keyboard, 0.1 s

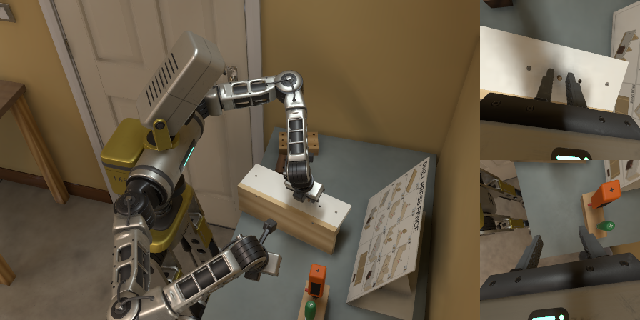R -6 1126 698, 12 91 40, 96 0 -29, 64. L 152 1294 1052, 21 93 31, 83 0 -55, 22. Base. Camera 1445, -4 73 69, 100 5 0

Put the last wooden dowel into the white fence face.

L> r13
